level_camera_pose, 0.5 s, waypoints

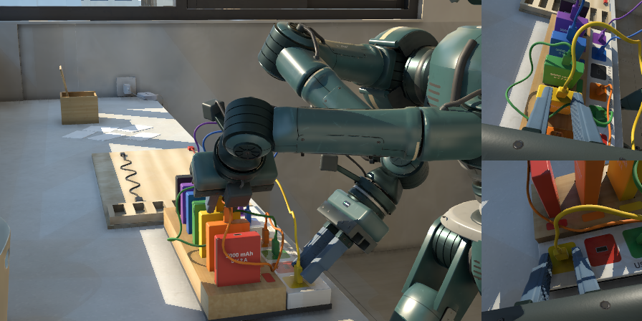R 96 377 853, -69 70 -20, -27 1 96, 27. L -26 300 915, -18 69 70, 96 -1 26, 25. Base. Camera 431, 0 25 97, 100 -1 0
R524594463431570480473501596027 L493575479482569570596499526025 B500500500

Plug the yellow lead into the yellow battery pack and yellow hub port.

R525593464432570480473501596030 L494574478482569570596499526027
